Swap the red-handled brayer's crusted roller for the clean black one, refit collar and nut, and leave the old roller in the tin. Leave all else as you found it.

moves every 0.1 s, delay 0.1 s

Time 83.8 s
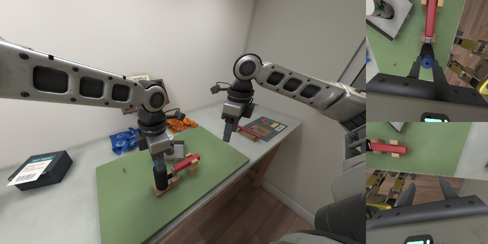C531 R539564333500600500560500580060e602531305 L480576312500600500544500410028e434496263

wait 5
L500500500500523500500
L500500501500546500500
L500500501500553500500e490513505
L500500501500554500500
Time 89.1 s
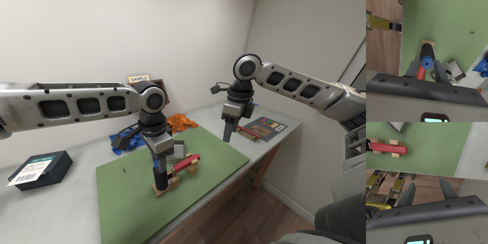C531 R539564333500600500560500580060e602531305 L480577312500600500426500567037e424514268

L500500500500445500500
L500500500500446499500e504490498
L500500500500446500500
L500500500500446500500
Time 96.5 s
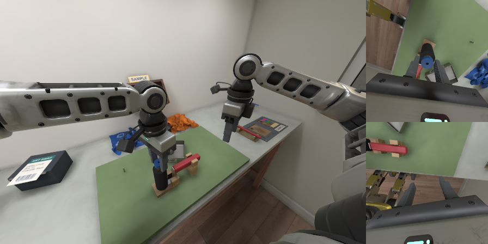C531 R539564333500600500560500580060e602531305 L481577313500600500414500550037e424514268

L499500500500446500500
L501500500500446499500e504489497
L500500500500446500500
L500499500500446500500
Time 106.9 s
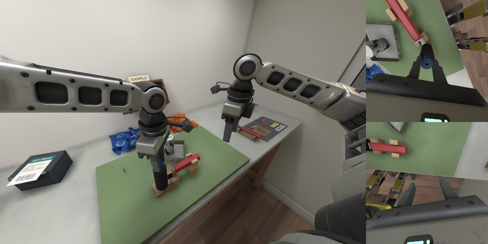C531 R539564333500600500560500580060e602531305 L480577312500600500461500408028e428506266

L500500500500554500500
L500500500500554500500e495510502
L500500501500555500500
L500500501500555500500e497509503
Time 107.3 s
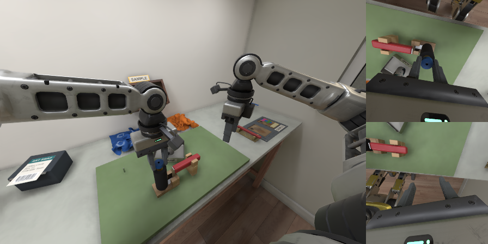C531 R539564333500600500560500580060e602531305 L480577312500600500406500466028e425510267

L500500501500554500500
L501500500500554500500
L501500500500554500500e499508502
L501500500500554500500
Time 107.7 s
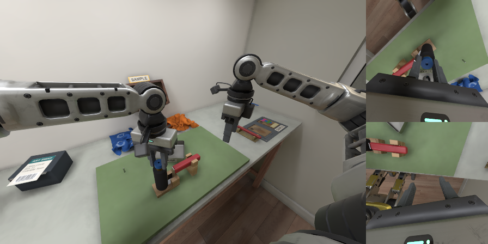C531 R539564333500600500560500580060e602531305 L480577312500600500411500546028e424515268

L501500500500555500500
L501500500500555500500e499508502
L501500500500554500500
L501500500500554500500e500504501
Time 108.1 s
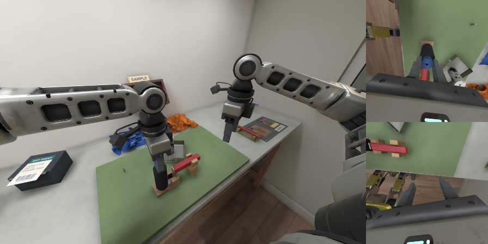C531 R539564333500600500560500580060e602531305 L480577312500600500474500597028e423518269

L501500500500555500500
L501500500500555500500
L501500500500554500500e499506501
L500500500500554500500
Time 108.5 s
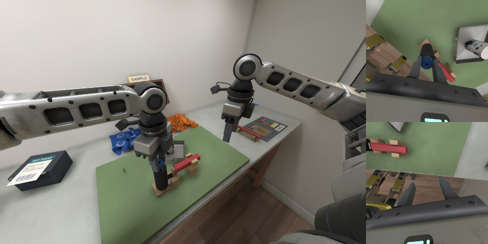C531 R539564333500600500560500580060e602531305 L480577312500600500554500584028e423521269

L500500500500555500500
L500500500500555500500e500504501
L500500500500554500500
L500500500500554500500
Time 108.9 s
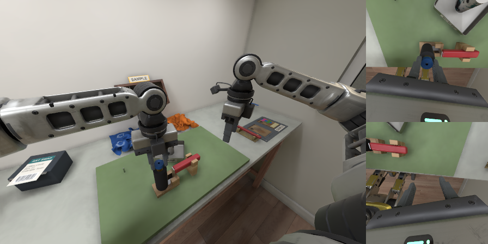C531 R539564333500600500560500580060e602531305 L480577312500600500598500517028e422523270

L500500500500555500500e499504500
L500500500500551500510
L500500500500489500508
hold
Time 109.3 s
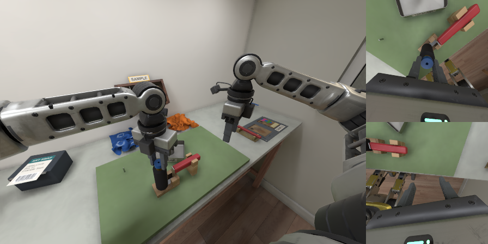C531 R539564333500600500560500580060e602531305 L480577313500600501589500454038e422525270

L500500500
hold
hold
hold
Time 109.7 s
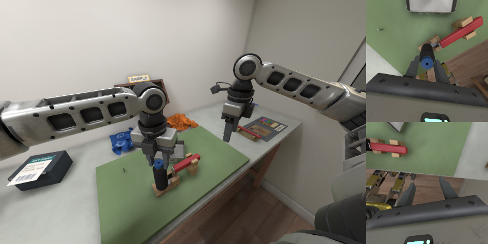C531 R539564333500600500560500580060e602531305 L480577313500600500598500478037e422525270

L500500500500497500500
L500500500500477500500
L500500500500457500500e501495500
L500500500500448500500
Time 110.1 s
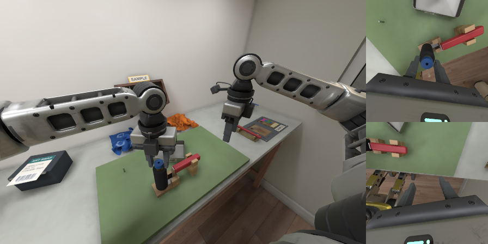C531 R539564333500600500560500580060e602531305 L480577313500600500599500512037e422524270

L500500500500450500500
L500501500500469500500
L500500500
hold
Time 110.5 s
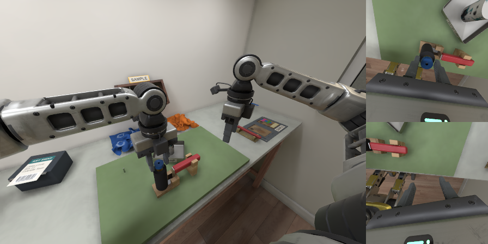C531 R539564333500600500560500580060e602531305 L480578313500600500583500556037e422523270

L500500500499500500485
hold
L500500500500500500500
hold
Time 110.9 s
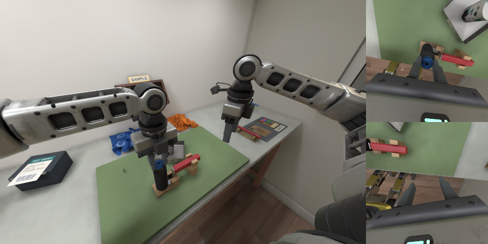C531 R539564333500600500560500580060e602531305 L480578313500600500583500556028e423524270

L500500500500503500493
L500500500500516500504e501498500
L500500500500532500500
L500500499500541500500
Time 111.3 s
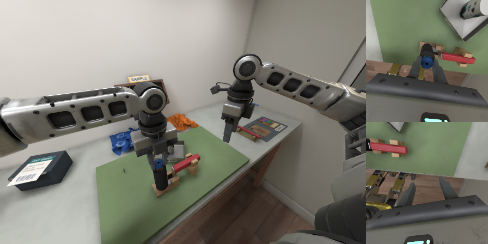C531 R539564333500600500560500580060e602531305 L480577313499600500593500537029e422523270

L501500499500540500500
L501500499500527500500
hold
hold
